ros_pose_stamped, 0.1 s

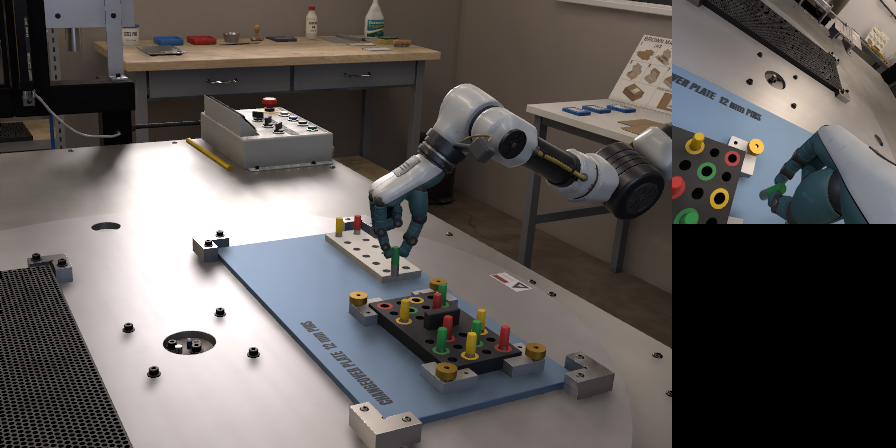R 584 -472 95, 0 0 -100, 86 -51 0, 1, tips 15 34 124, 16 56 126, 6 45 63, -10 43 56, -22 42 51. Base. Camera 1425 316 533, -64 -70 -33, -75 67 4
pose: {position: {x: 0.5839, y: -0.4723, z: 0.0950}, orientation: {x: -0.869, y: -0.496, z: 0.000, w: 0.001}}
gripper: {position: 0.0013}
thumb: {thumb_x: 0.0152, thumb_y: 0.0343, thumb_z: 0.1241}
index: {index_x: 0.0160, index_y: 0.0560, index_z: 0.1257}
middle: {middle_x: 0.0064, middle_y: 0.0452, middle_z: 0.0625}
ring: {ring_x: -0.0101, ring_y: 0.0433, ring_z: 0.0556}
little: {little_x: -0.0218, little_y: 0.0415, little_z: 0.0510}
base: {forward: 0.0000, left: 0.0000, turn_left: 0.000}

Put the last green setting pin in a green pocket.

pose: {position: {x: 0.6063, y: -0.4246, z: 0.0940}, orientation: {x: -0.868, y: -0.496, z: 0.000, w: 0.001}}
gripper: {position: 0.0000}
thumb: {thumb_x: 0.0161, thumb_y: 0.0461, thumb_z: 0.1201}
index: {index_x: 0.0180, index_y: 0.0441, index_z: 0.1216}
middle: {middle_x: 0.0063, middle_y: 0.0452, middle_z: 0.0624}
ring: {ring_x: -0.0102, ring_y: 0.0437, ring_z: 0.0554}
little: {little_x: -0.0213, little_y: 0.0410, little_z: 0.0518}
